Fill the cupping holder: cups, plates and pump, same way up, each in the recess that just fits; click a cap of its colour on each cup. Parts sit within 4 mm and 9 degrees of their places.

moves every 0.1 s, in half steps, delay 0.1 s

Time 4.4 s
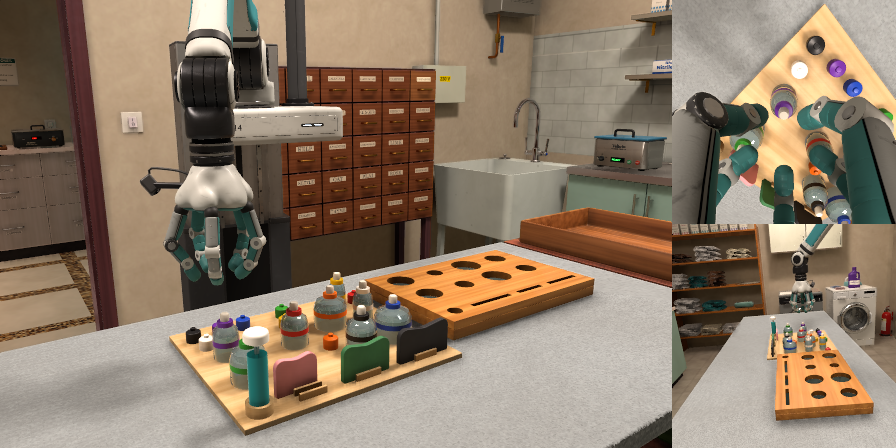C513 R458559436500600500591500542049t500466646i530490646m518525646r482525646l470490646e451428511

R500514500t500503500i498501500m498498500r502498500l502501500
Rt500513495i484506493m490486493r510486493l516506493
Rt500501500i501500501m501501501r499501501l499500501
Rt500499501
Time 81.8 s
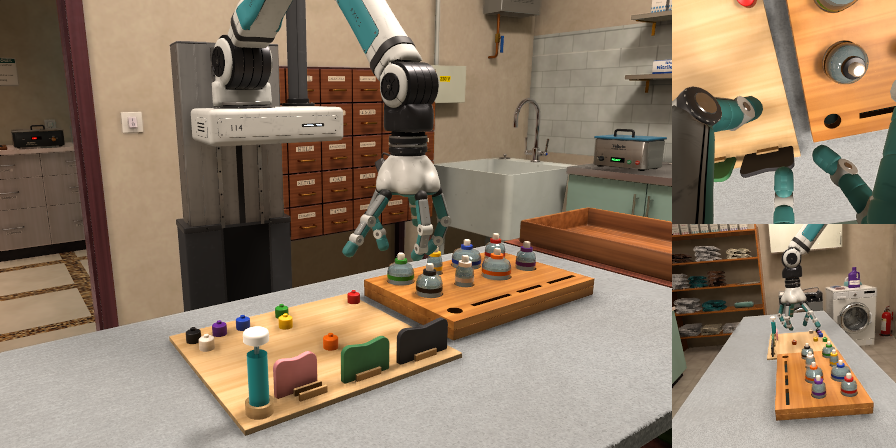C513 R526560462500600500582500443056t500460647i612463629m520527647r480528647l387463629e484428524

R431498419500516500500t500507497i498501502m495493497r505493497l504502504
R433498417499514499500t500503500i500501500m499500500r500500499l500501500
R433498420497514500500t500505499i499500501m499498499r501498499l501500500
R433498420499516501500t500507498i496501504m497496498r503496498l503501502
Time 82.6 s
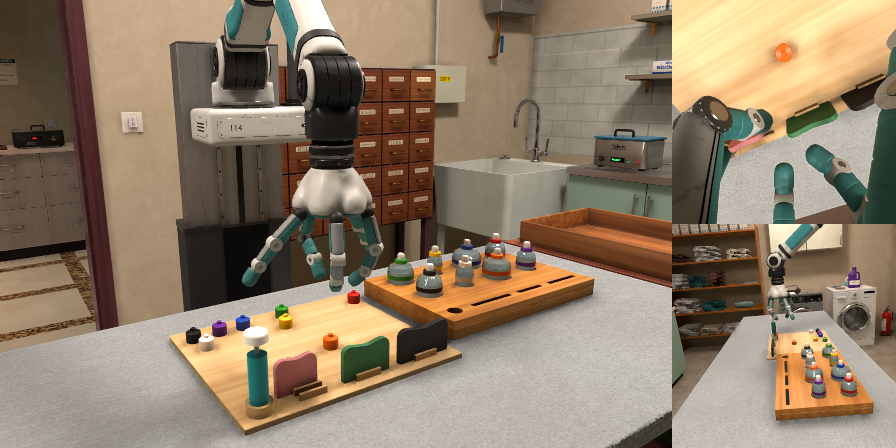C513 R497560425500600500567500426043t500470646i611464631m517523646r483524646l388464630e469443507

R445546436499514499500
R462560456499510499500
R482562481497508500500
R496544499
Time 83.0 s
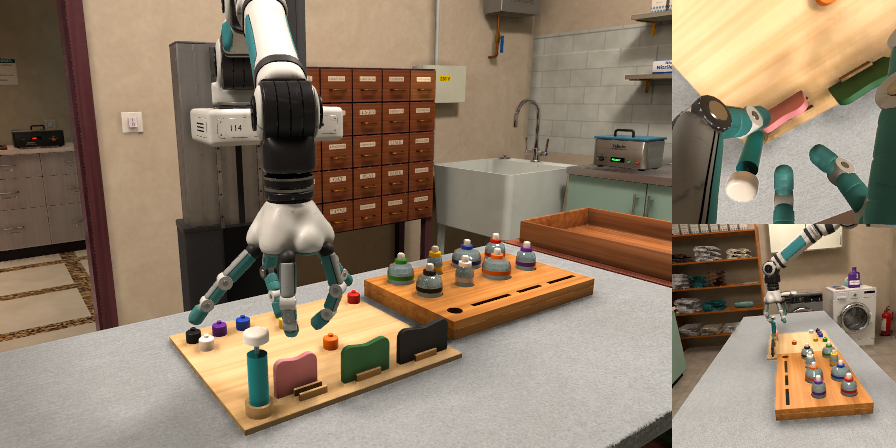C513 R486569411500600501559500419047t500468647i611464631m519525647r481525647l387463629e464460499

hold
R501500504
R500498503
Rt500501500i501500499m499500500
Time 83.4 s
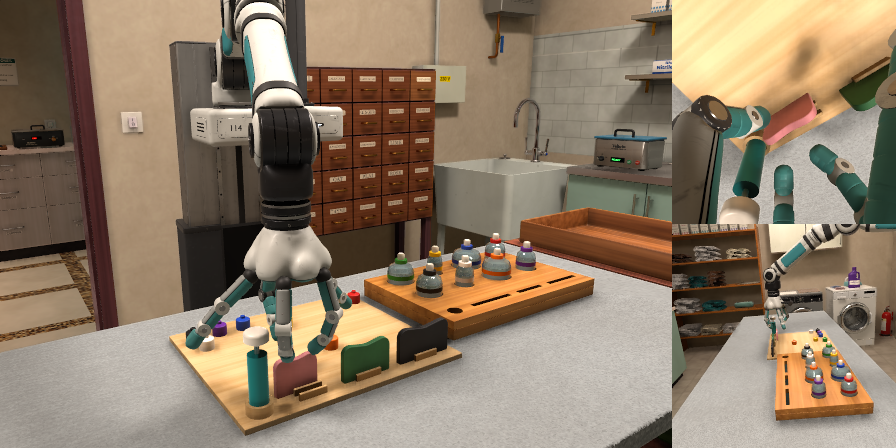C513 R486575411500600499557500418047t500468647i611464630m519525647r481525647l387463629e464464498

R499510501t500504500m497497500r502497500
R500530503t500508500m497496500r505494500
R500540503t500505500m497495500
R499538501500500500500t500505500m497495500
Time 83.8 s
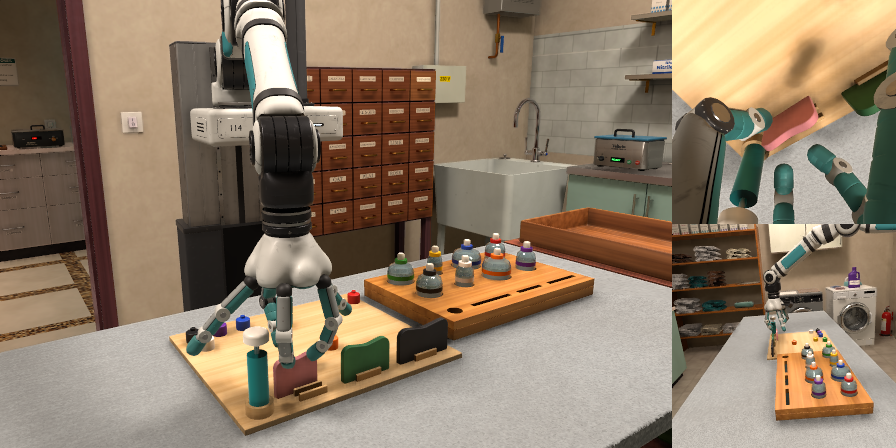C513 R486579411500600500557500418041t500472647i610464632m517523647r483523647l387463629e464467498

R499524501t500504500m497495500r503496500
Rt500503499m499498499r501498499l500500501
Rt500508497i500500499m496495497r504494497l504501503
Rt500502499i503499497m499499499r501499499l501500501
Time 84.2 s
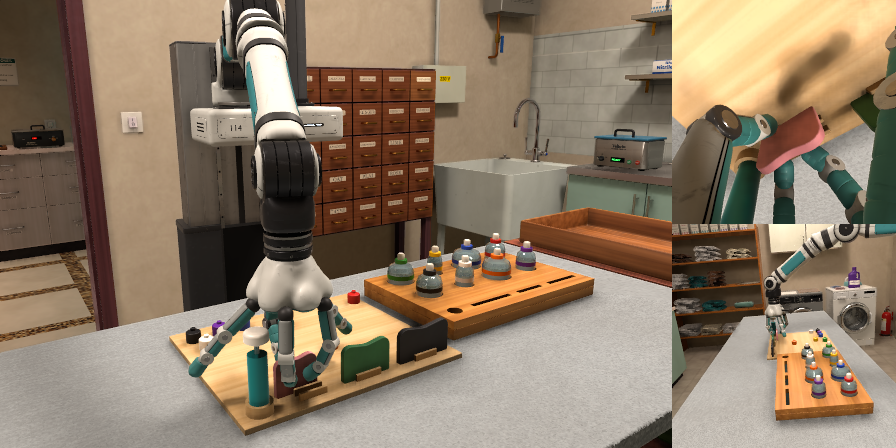C513 R486585411500600500557500418030t500477647i610464632m514519647r487519647l387463629e465471497

Rt500505498i501500499m496495498r503496498l502501502
Rt500508496i499500500m495493497r505493497l501500501
Rt500510494i496501504m494491495r506492495l505502504
R499498504t500496502i505498496m502503502r498503502l497499497
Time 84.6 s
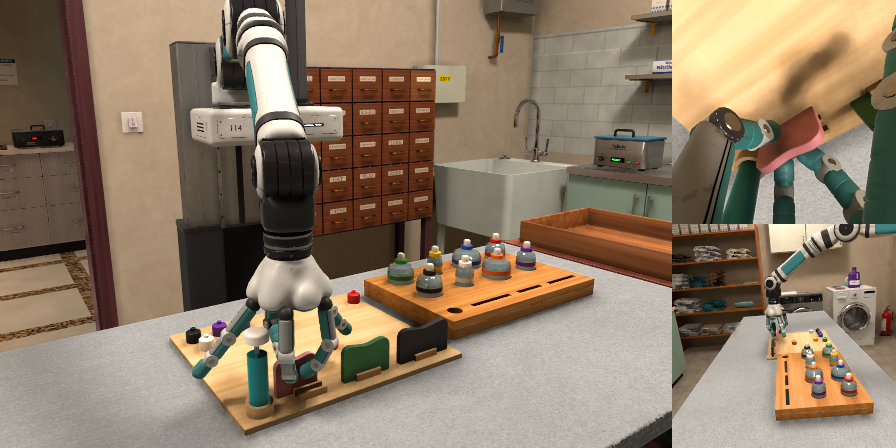C513 R486585411500600500557500418021t500482645i609465633m511515645r489515645l391464632e465471497

Rt500491505i508498493m504506504
R500498503t500489506i506498494m505508505r494508505l494498494
Rt500496502i503499497m502504502r497503502l497499497
Rr499501501
